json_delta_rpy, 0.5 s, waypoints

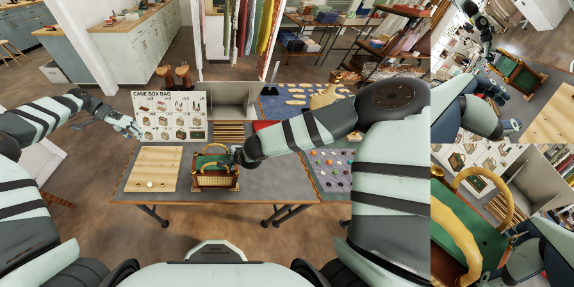R 469 -68 154, 1 13 -99, 100 -1 0, 46, tips 12 0 105, 12 78 106, 5 38 53, -9 36 47. L 523 331 250, -4 -18 -98, 14 97 -18, 30, tips 12 -18 104, 20 -60 105, 6 -61 105, -9 -34 56. Base. Head 0 50. Camera 132 2 684, 64 0 -77, 0 -100 0

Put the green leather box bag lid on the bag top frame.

{"right": {"position": {"x": 1.4, "y": -1.6, "z": -8.4}, "grip": 0.38, "thumb": {"thumb_x": 1.3, "thumb_y": 30.9, "thumb_z": -2.0}, "index": {"index_x": 2.2, "index_y": -30.0, "index_z": -3.0}, "middle": {"middle_x": 0.0, "middle_y": 0.0, "middle_z": -0.1}, "ring": {"ring_x": 0.0, "ring_y": 0.0, "ring_z": -0.1}}, "left": {"position": {"x": -0.1, "y": 0.0, "z": 0.0}, "grip": 0.37, "thumb": {"thumb_x": -0.2, "thumb_y": 0.2, "thumb_z": 0.0}, "index": {"index_x": 0.0, "index_y": -0.1, "index_z": 0.0}, "middle": {"middle_x": 0.0, "middle_y": -0.1, "middle_z": 0.0}, "ring": {"ring_x": 0.0, "ring_y": 0.0, "ring_z": 0.1}}, "head": {"pan": 0.1, "tilt": 0.0}}
